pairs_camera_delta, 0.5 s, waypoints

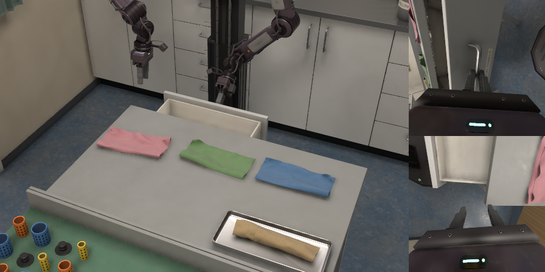R -245 -231 2115, -5 87 48, -25 46 -85, 51. L 57 -122 2265, -32 93 -17, 27 26 93, 10. Base. Camera 2069, -1 -78 -62

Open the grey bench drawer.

R: position x=+0 y=-1 z=+0 rotation rx=-0.1 ry=+0.0 rz=+0.0 | L: position x=+11 y=-13 z=+17 rotation rx=+2.9 ry=+1.6 rz=-1.3 grip=-10 | base forward=+0 left=+0 turn_left=+0.0
